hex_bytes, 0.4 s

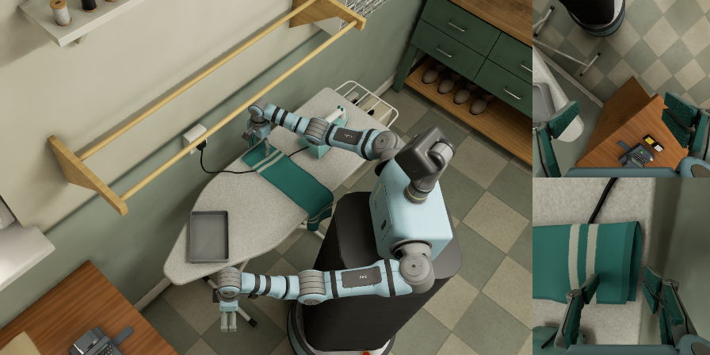R 93 1659 1225, 8 99 -6, -73 10 67, 70. L -5 1555 520, 0 100 0, 4 0 -100, 120. Camera 2571, 6 84 54, 100 -7 0

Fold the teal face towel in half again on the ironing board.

7FC7FB887819802801808800800800800800800000
